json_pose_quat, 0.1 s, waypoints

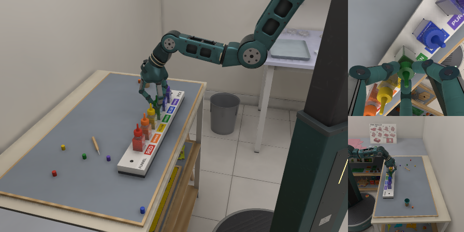R 379 345 115, -2 -3 -100, -56 -83 4, 22, tips 0 -20 151, 17 10 152, -16 9 151. Base. Camera -580 732 706, 76 -36 -54, -43 -90 -1
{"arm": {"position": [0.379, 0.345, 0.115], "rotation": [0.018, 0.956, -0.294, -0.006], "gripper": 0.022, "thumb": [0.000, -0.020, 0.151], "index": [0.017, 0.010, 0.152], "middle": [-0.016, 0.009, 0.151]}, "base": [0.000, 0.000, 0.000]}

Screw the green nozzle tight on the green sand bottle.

{"arm": {"position": [0.380, 0.345, 0.117], "rotation": [0.018, 0.957, -0.289, -0.007], "gripper": 0.024, "thumb": [0.000, -0.021, 0.151], "index": [0.018, 0.010, 0.152], "middle": [-0.017, 0.009, 0.151]}}
